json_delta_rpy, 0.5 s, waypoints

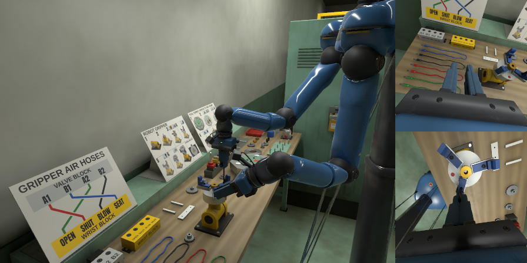R 530 141 1074, 0 0 -100, 95 -32 0, 4. L 493 419 1099, 81 -14 -57, -17 -98 0, 20. Base. Camera 347 1181 1542, 26 -92 -29, -96 -27 -3

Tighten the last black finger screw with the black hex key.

{"right": {"position": {"x": -2.5, "y": -0.5, "z": -0.3}, "rotation": {"roll": 0.0, "pitch": -0.1, "yaw": 66.9}, "grip": 0.00}, "left": {"position": {"x": -0.2, "y": -0.1, "z": 0.0}}, "base": {"forward": 0.0, "left": -0.1, "turn_left": 0.0}}
